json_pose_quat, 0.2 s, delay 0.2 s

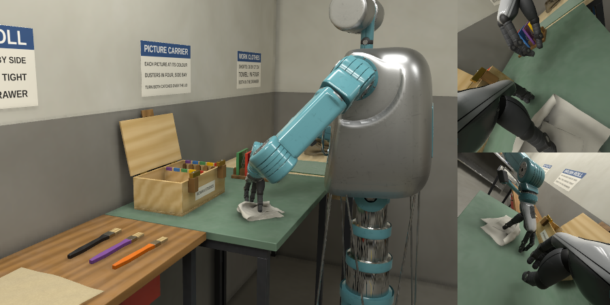R 365 -68 87, 10 14 -99, 57 81 17, 17, tips 15 31 125, 21 63 126, 4 62 125. L 376 74 17, 0 0 -100, -64 77 0, 95, tips 15 8 124, 21 -102 126, 4 -103 126. Base. Camera -145 1436 465, 41 -89 -18, -91 -42 1
{"right": {"position": [0.365, -0.068, 0.087], "rotation": [0.027, 0.301, 0.950, 0.080], "gripper": 0.017, "thumb": [0.015, 0.031, 0.125], "index": [0.021, 0.063, 0.126], "middle": [0.004, 0.062, 0.125]}, "left": {"position": [0.376, 0.074, 0.017], "rotation": [0.000, 0.341, -0.940, 0.001], "gripper": 0.095, "thumb": [0.015, 0.008, 0.124], "index": [0.021, -0.102, 0.126], "middle": [0.004, -0.103, 0.126]}, "base": [0.000, 0.000, 0.000]}

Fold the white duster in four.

{"right": {"thumb": [0.015, 0.030, 0.124], "middle": [0.004, 0.063, 0.125]}, "left": {"position": [0.380, 0.069, 0.015], "rotation": [0.001, 0.341, -0.940, -0.004], "gripper": 0.093, "thumb": [0.015, 0.006, 0.125], "index": [0.021, -0.103, 0.125], "middle": [0.004, -0.104, 0.126]}}
